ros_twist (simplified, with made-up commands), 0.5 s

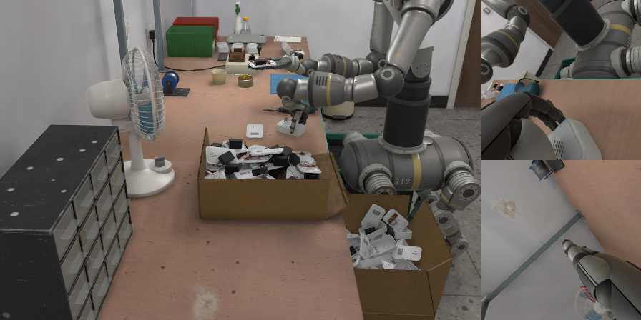R 602 -32 983, 52 20 83, 81 18 -55, 25, tips 47 87 62, 23 120 81, 3 129 86, -15 122 82, -33 101 74. L 511 227 776, 9 -10 -99, 60 80 -3, 50, tips 12 -5 104, 20 -67 106, 5 -68 105, -9 -36 47, -18 -35 43. Camera 791 1845 1533, -4 -88 -48, -100 5 -1

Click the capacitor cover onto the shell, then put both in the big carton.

right_twist: {linear: {x: 0.000, y: 0.000, z: 0.000}, angular: {x: 0.00, y: 0.00, z: 0.00}}
right_gripper: {position: 0.025}
right_thumb: {thumb_x: 0.000, thumb_y: 0.000, thumb_z: 0.000}
right_index: {index_x: 0.000, index_y: 0.000, index_z: 0.000}
right_middle: {middle_x: 0.000, middle_y: 0.000, middle_z: 0.000}
right_ring: {ring_x: 0.000, ring_y: 0.000, ring_z: 0.000}
right_little: {little_x: 0.000, little_y: 0.000, little_z: 0.000}
left_twist: {linear: {x: 0.000, y: 0.000, z: -0.003}, angular: {x: 0.00, y: 0.00, z: 0.00}}
left_gripper: {position: 0.036}
left_thumb: {thumb_x: -0.004, thumb_y: 0.057, thumb_z: 0.013}
left_index: {index_x: 0.004, index_y: -0.029, index_z: 0.006}
left_middle: {middle_x: 0.002, middle_y: -0.027, middle_z: 0.008}
left_ring: {ring_x: 0.000, ring_y: 0.000, ring_z: 0.000}
left_little: {little_x: 0.000, little_y: 0.000, little_z: 0.000}
